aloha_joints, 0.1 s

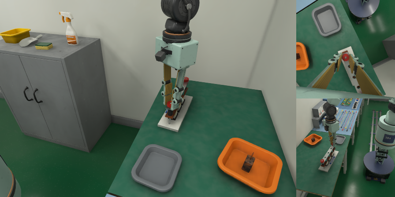R joints 52 39 110 0 31 164, 478 -573 131, 0 0 -100, 59 80 0, 30. Torso joints 148. Base. Camera -114 -667 543, 79 25 -56, 30 -95 0
[0.907, 0.688, 1.913, 0.000, 0.542, 2.870, 0.17, 0.148, 0.000, 0.000, 0.000]

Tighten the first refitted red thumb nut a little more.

[0.908, 0.684, 1.911, 0.003, 0.548, 2.882, 0.00, 0.149, 0.000, 0.000, 0.000]
